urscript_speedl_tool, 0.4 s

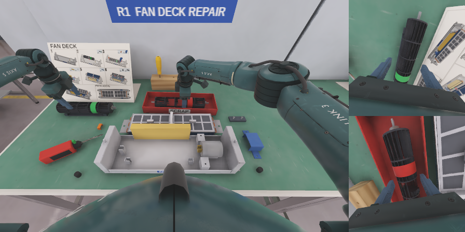R 50 437 522, 2 98 22, -3 22 -98, 68. L -478 399 477, 1 99 15, -1 -15 99, 78. Base. Head 0 47. Camera 495, 0 73 68, 100 0 0

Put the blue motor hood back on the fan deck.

speedl(in_tool([0.061, 0.040, -0.126, -0.05, 0.00, 0.00]), a=5) # right
rq_move(98) # right
speedl(in_tool([0.016, 0.012, 0.003, -0.01, -0.01, 0.00]), a=5) # left
rq_move(74) # left
set_base([0.000, 0.000, 0.000])
set_head([0.00, 0.00])
